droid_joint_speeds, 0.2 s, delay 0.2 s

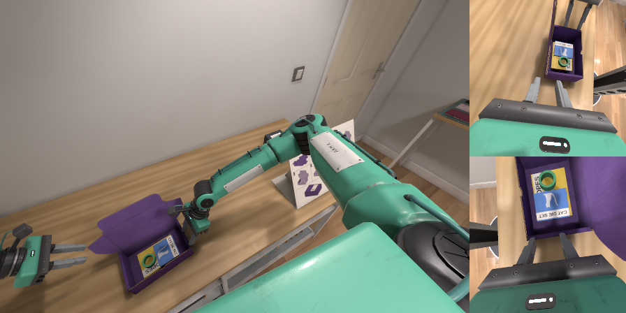R joints 77 25 -115 105 80 -39 -23, 440 23 73, -10 45 -89, 97 23 0, 50. L joints 71 78 -100 110 122 -43 -73, 468 326 162, 10 -67 -74, -98 -18 3, 32. Torso joints 805. Base. Head -23 45. Camera 126 -31 749, 65 -28 -70, -39 -92 0

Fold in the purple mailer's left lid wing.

[0.00, 0.00, 0.00, 0.01, -0.01, 0.00, 0.01, 0.55, -0.13, -0.26, -0.05, -0.09, -0.11, 0.22, 0.18, 0.93, 0.000, 0.000, 0.000, 0.00, 0.00, 0.00]
